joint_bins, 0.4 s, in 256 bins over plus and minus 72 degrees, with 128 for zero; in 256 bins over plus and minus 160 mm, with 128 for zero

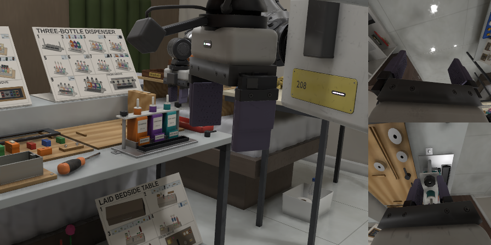R joints 51 123 -80 120 97 -59 145, 183 -610 143, 0 0 -100, -53 85 0, 33. L joints 107 60 -96 102 100 -97 42, 506 347 294, 0 0 -100, 0 -100 0, 94. Torso joints 303. Base. Camera 719 740 400, -37 -90 -23, -93 38 4

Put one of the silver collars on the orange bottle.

133 127 129 125 129 122 48 120 128 128 128 128 128 128 128 255 129 128 128 128
